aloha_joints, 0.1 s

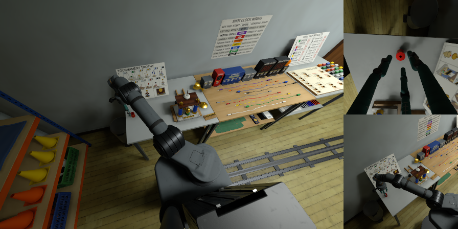R joints -45 21 73 45 -20 72 50, 639 313 843, 1 0 -100, 73 68 0, 53. Torso joints 792. Base. Head -17 56. Camera 8 148 1614, 53 -16 -83, -29 -96 0
[-0.782, 0.372, 1.281, 0.783, -0.353, 1.261, 0.880, 0.42, 0.792, 0.000, 0.000, 0.000, -0.296, 0.981]

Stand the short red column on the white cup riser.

[-0.771, 0.359, 1.342, 0.753, -0.340, 1.224, 0.895, 0.42, 0.792, 0.000, 0.000, 0.000, -0.297, 0.981]
